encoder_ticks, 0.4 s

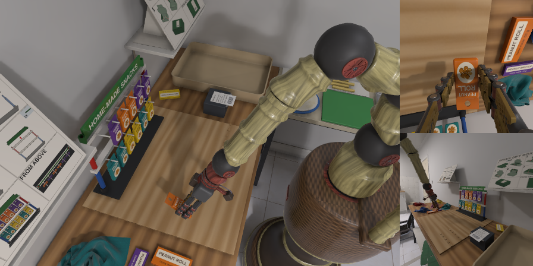R joints -22 8 46 102 -4 -2 28, 558 212 893, 40 16 -90, 0 98 18, 46. Torso joints 256. Base. Camera 401 651 1832, 16 -63 -76, -96 -28 2
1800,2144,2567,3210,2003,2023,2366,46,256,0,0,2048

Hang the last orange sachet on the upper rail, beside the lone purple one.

1866,2140,2613,3174,2056,1731,2217,45,255,0,0,2048
